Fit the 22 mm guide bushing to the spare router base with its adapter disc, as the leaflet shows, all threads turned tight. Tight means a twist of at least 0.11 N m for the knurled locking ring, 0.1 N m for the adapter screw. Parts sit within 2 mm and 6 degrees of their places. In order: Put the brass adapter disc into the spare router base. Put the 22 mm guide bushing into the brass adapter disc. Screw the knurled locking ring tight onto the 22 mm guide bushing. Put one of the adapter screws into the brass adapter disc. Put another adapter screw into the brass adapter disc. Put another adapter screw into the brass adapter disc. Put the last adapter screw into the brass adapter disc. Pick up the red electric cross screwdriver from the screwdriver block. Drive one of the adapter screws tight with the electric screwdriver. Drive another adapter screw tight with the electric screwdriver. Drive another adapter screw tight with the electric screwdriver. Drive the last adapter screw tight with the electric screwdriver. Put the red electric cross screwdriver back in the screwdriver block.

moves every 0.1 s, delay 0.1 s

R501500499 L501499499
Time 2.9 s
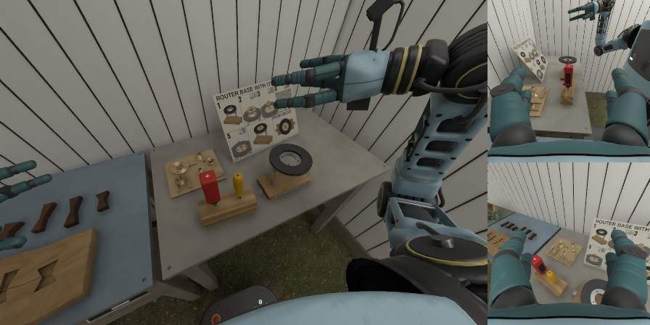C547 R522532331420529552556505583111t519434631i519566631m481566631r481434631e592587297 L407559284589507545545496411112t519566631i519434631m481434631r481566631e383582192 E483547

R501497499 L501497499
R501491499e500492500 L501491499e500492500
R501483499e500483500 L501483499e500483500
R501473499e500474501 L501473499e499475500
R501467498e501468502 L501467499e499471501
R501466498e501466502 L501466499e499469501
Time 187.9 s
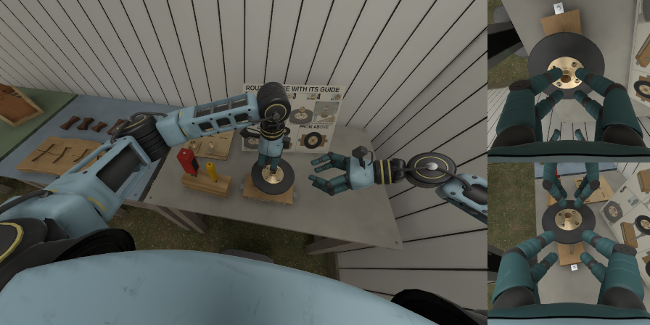C557 R551606309423557529535500594035t518474630i519526631m481525631r481475631e624558224 L515612326512599495536500593016t519516631i519484631m481484631r481516631e435572313 E510557

L444506547500495500500
L444513546500495501500
L446522545501495501500
L449531543501495501500
L451539540501495500500
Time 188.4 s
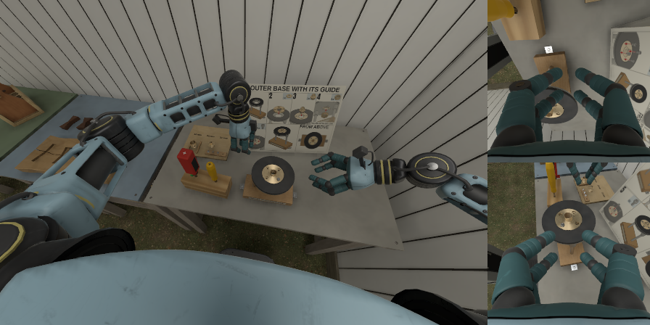C557 R552606309423557529535500593035t518474630i519526631m481525631r481475631e624558224 L495617344512599496530500595016t519516631i519484631m481484631r481516631e421572310 E510557

L454544538501495500500
L455547537501495500500
L457549535501495500500
L461549532501495500500
L467548526501495500500
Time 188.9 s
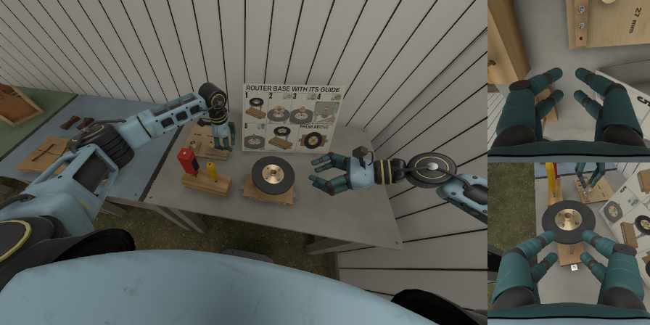C557 R552606309423557529536500593035t518474630i519526631m481525631r481475631e624558224 L478635359512599496524501597016t519516631i519484631m481484631r481516631e416576307 E510557

L475542520501495501500
L483536512501495501500
L491525507501495501500
L496515502
hold
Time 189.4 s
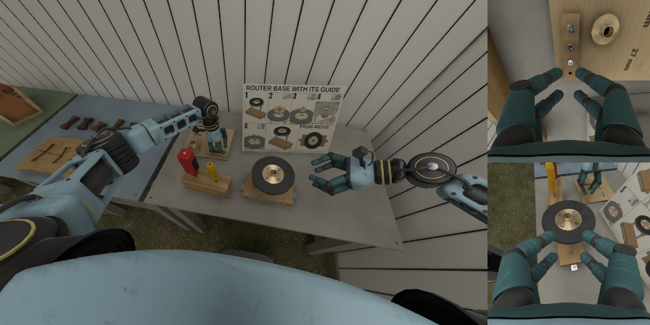C557 R552606309423557529535500593035t518474630i519526631m481525631r481475631e624558224 L471649365512599497517501598017t519516631i519484631m481484631r481516631e418579306 E510557

hold
hold
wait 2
L500505500
L500511500
L500515500
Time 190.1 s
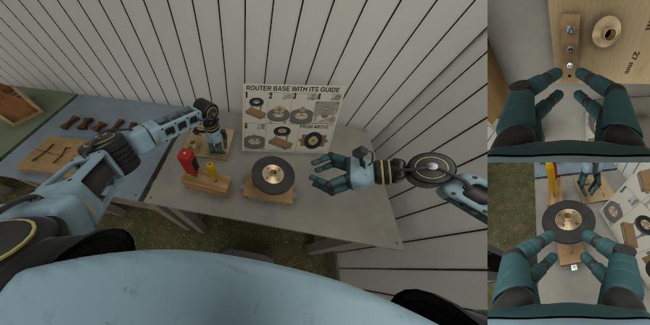C557 R552606309423557529535500593035t518474630i519526631m481525631r481475631e624558224 L471651365512599498517500599017t519516631i519484631m481484631r481516631e419580306 E510557

L500515500500500499500
L500512500
L500510499
L500506499
hold
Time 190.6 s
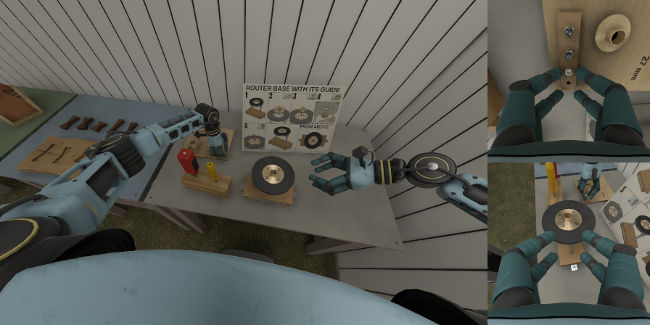C557 R552606309423557529535500593035t518474630i519526631m481525631r481475631e624558224 L471656365512599498517500599017t519516631i519484631m481484631r481516631e421582306 E510557

hold
hold
Lm500505500r500496500
hold
Lm500505500
Lm500505500r500496500
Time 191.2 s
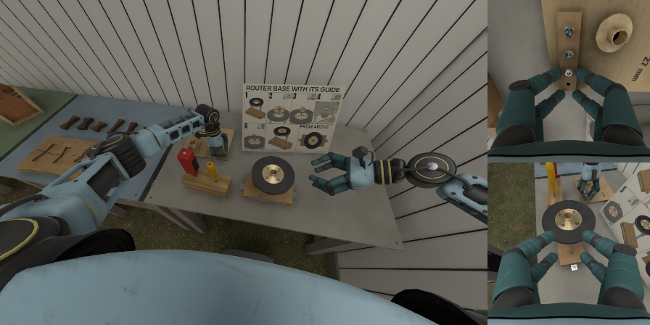C557 R552606309423557529535500593035t518474630i519526631m481525631r481475631e624558224 L471656365512599498517500599017t519516631i519484631m481488631r481512631e421582306 E510557

Lm500505500r500496500
Lm500505500r500496500
Lm500505500r500496500
Lr500496500
Lr500496500
Lt500497499i500505498m500505497r500496498
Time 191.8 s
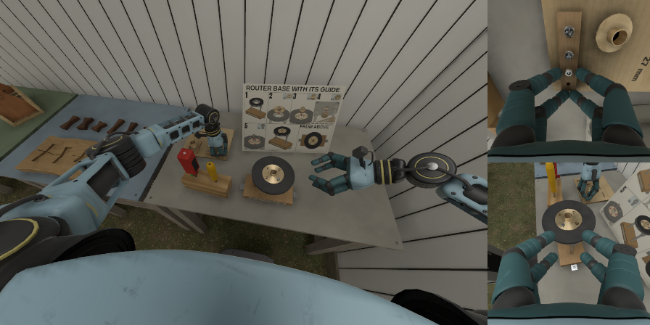C557 R552606309423557529535500593035t518474630i519526631m481525631r481475631e624558224 L471656365512599498517500599017t519516631i519484631m481494632r481507631e421582306 E510557

hold
Lt500497499i500505498m500506497
Li500504499r500496498
hold
hold
hold
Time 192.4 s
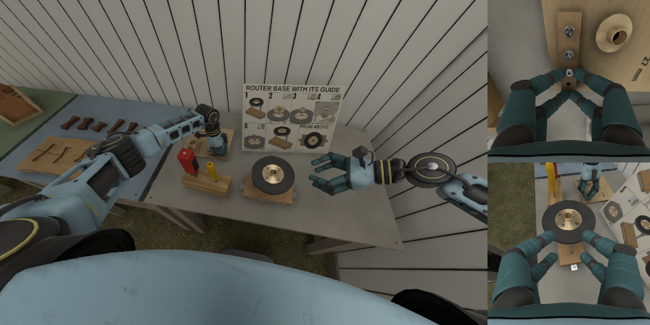C557 R552606309423557529535500593035t518474630i519526631m481525631r481475631e624558224 L471656365512599498517500599010t519514630i519488629m481495631r481508631e421582306 E510557

L499499499
hold
hold
hold
hold
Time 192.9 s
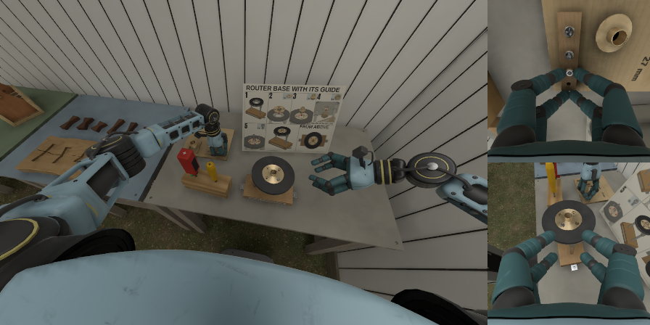C557 R552606309423557529535500593035t518474630i519526631m481525631r481475631e624558224 L471655365512599498517500599010t519514630i519488629m481495631r481508631e421582306 E510557

hold
hold
L499499499
L499498499
hold
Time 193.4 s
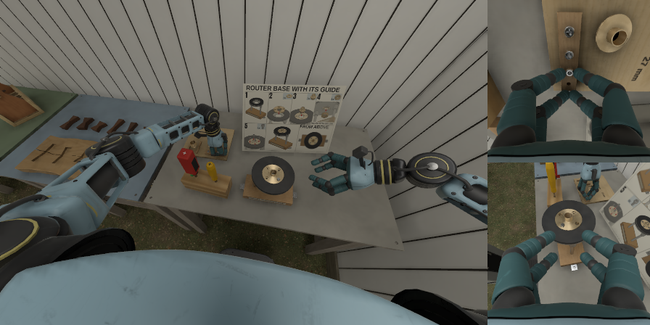C557 R552606309423557529535500593035t518474630i519526631m481525631r481475631e624558224 L471655365512599498517500599009t519514630i519488629m481495631r481508631e421582306 E510557

L500498499
L500497499
L500497499
hold
hold
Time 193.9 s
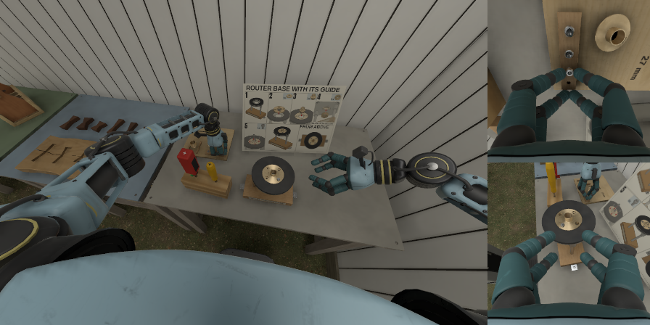C557 R552606309423557529535500593035t518474630i519526631m481525631r481475631e624558224 L471655365512599498517500599009t519514630i519489629m481495631r481508631e421582306 E510557

hold
L499498499
L499497499
L499495499
L500494499
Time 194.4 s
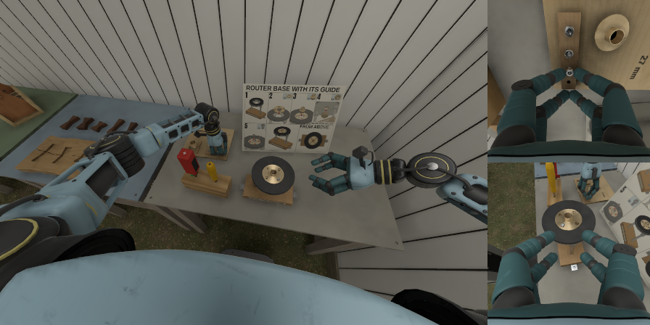C557 R552606309423557529535500593035t518474630i519526631m481525631r481475631e624558224 L471654365512599498517500599009t519514630i519489629m481495631r481508631e420581306 E510557

L500492499
L500489499
L501482497500499500500
L504474495500498500500
L513465490500496500500
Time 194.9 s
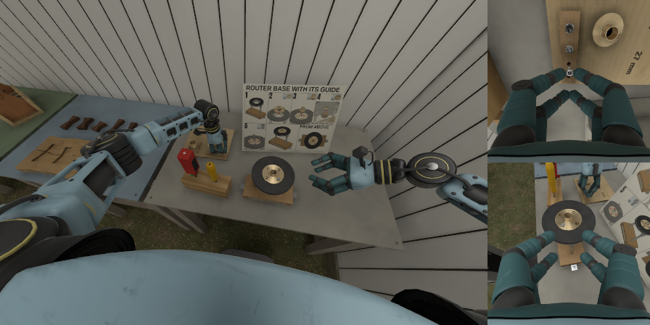C557 R552606309423557529535500594035t518474630i519526631m481525631r481475631e624558224 L472649365512599498516500599009t519514630i519489629m481495631r481508631e419580306 E510557

L522458484500496500500
L530454478500496500500
L535451474500496500500
L539449472499495500500
L541449471499495500500
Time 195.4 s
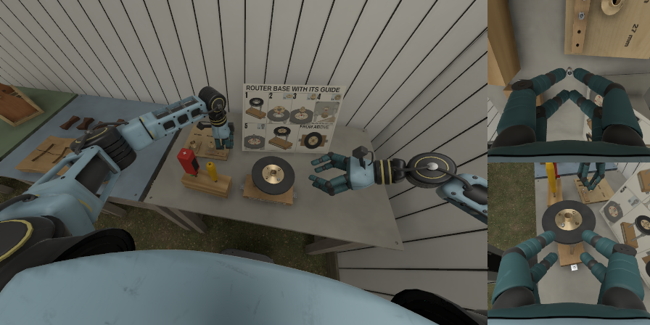C557 R552606309423557529535500594035t518474630i519526631m481525631r481475631e624558224 L483632357512599499510499599009t519514630i519489629m481495631r481508631e418575308 E510557

L543451470499495500500
L545454468499496500500
L549461465499496500500
L552469463500496500500
L555480461500496500500
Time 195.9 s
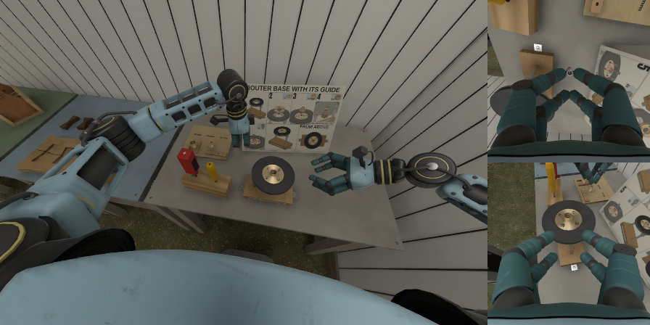C557 R552606309423557529535500594035t518474630i519526631m481525631r481475631e624558224 L501615345512599500504500600009t519514630i519489629m481495631r481508631e426572312 E510557

L556488460500496500500
L557496459499496500500
L557502460500495499500
L552508463500495499500
L544512468500495499500
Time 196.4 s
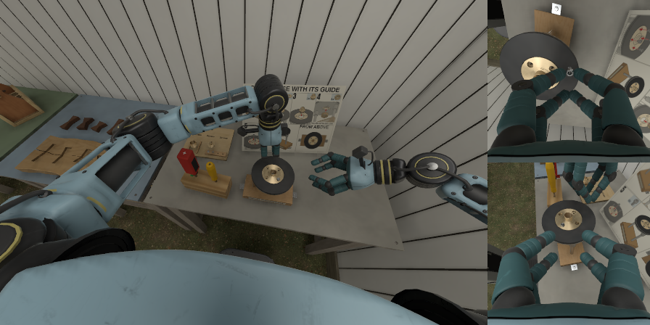C557 R551606309423557529535500593035t518474630i519526631m481525631r481475631e624558224 L523613330512599500497500600009t519514630i519489629m481495631r481508631e443572313 E510557

L533515475500496499500
L523515482500496499500
L513511489
hold
hold
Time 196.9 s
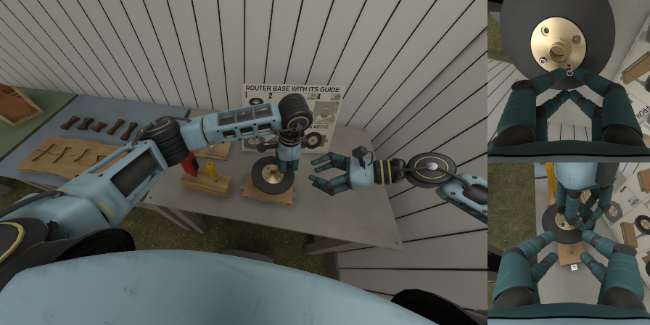C557 R551606309423557529535500593035t518474630i519526631m481525631r481475631e624558224 L533618323512599501493500600009t519514630i519489629m481495631r481508631e451574311 E510557

L499500498
L499500499500500500500
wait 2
L498501499
L498503499
L498505500
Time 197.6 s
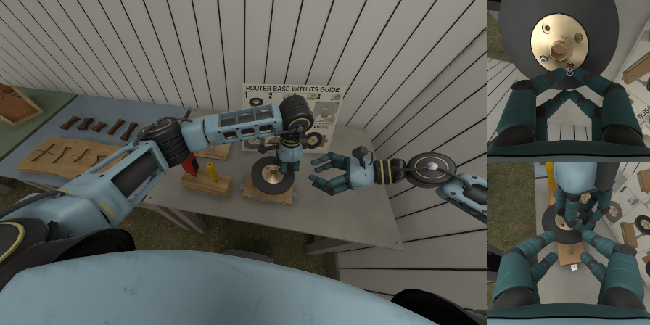C557 R551606309423557529535500593035t518474630i519526631m481525631r481475631e624558224 L533618323512599501493500600009t519514630i519489629m481495631r481508631e451574311 E510557

L499505500
L499505500
hold
L499502499
L499501499500499500500
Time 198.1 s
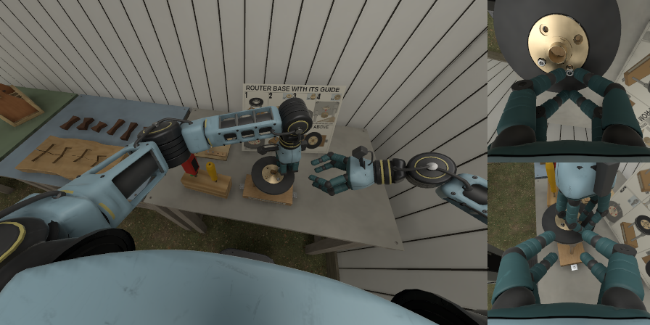C557 R551606309423557529535500593035t518474630i519526631m481525631r481475631e624558224 L533620323512599501493500600009t519514630i519489629m481495631r481508631e451575311 E510557

hold
hold
hold
Lm500505498
Li500499500m500501499r500499499
Lt500501501i500497501m500494500r500504500
